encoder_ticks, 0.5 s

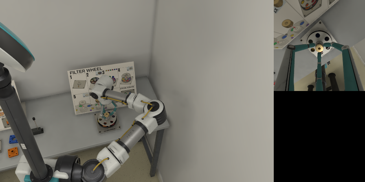R joints 109 43 -112 113 97 -76 -155, 556 -165 82, 0 0 -100, -74 -67 0, 36, tips 0 -24 199, 21 12 200, -21 12 199. Torso joints 346. Base. Camera -454 -385 1531, 64 3 -76, 8 -100 4
3284,2535,776,3333,3151,1186,283,36,0,-24,199,21,12,200,-21,12,199,346,0,0,2048

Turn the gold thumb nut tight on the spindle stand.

3285,2536,776,3334,3152,1188,271,26,0,-20,199,16,10,200,-17,10,199,346,0,0,2048
